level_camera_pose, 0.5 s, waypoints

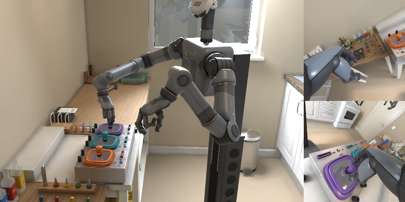R -232 753 1638, 0 100 0, 38 0 -93, 35, tips 17 21 124, 26 73 124, 6 72 125, -13 40 67. L -2 527 1065, 0 100 1, 96 0 27, 36, tips 17 -20 124, 26 -73 124, 6 -73 124, -13 -40 67. Base. Camera 1767, 0 36 93, 100 -1 0
R442688660500600500538500407035t500500500i500500500m500500500r500500500 L499632516500600501596500527036t500500500i500500500m500500500r500500500 B500500500

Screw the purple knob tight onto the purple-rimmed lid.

R442688659500600500582500443025t500506500i500497500m500496500 L500632516500600501596500527037 B500500501
